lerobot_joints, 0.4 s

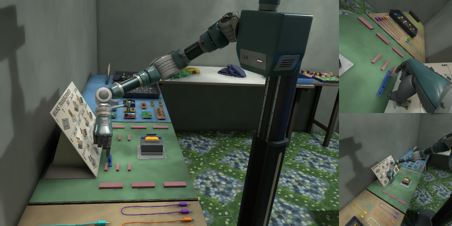R joints 41 36 -49 48 96 -63 -86, 575 -251 54, 1 0 -100, 28 96 1, 40, tips 15 9 125, 15 84 125, 6 44 74, -10 40 66, -21 39 60. Torso joints 869. Base. Camera 897 803 644, -47 -81 -35, -88 48 7
{"j1.pos": 41.3, "j2.pos": 36.3, "j3.pos": -48.5, "j4.pos": 48.3, "j5.pos": 96.1, "j6.pos": -62.7, "j7.pos": -86.4, "grip.pos": 42, "thumb_x.pos": 14.8, "thumb_y.pos": 9.0, "thumb_z.pos": 124.7, "index_x.pos": 15.1, "index_y.pos": 84.3, "index_z.pos": 125.4, "middle_x.pos": 5.9, "middle_y.pos": 43.7, "middle_z.pos": 74.1, "ring_x.pos": -9.7, "ring_y.pos": 40.0, "ring_z.pos": 65.9, "little_x.pos": -21.1, "little_y.pos": 39.1, "little_z.pos": 59.6, "t1.pos": 868.9, "forward.pos": 0.0, "left.pos": 0.0, "turn_left.pos": 0.0}

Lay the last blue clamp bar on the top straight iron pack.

{"j1.pos": 39.5, "j2.pos": 35.2, "j3.pos": -48.0, "j4.pos": 46.6, "j5.pos": 96.2, "j6.pos": -61.2, "j7.pos": -88.7, "grip.pos": 42, "thumb_x.pos": 14.8, "thumb_y.pos": 9.5, "thumb_z.pos": 124.7, "index_x.pos": 15.2, "index_y.pos": 83.6, "index_z.pos": 125.4, "middle_x.pos": 5.9, "middle_y.pos": 43.8, "middle_z.pos": 73.5, "ring_x.pos": -9.7, "ring_y.pos": 40.1, "ring_z.pos": 65.8, "little_x.pos": -21.3, "little_y.pos": 39.6, "little_z.pos": 59.1, "t1.pos": 869.0, "forward.pos": 0.0, "left.pos": 0.0, "turn_left.pos": 0.0}
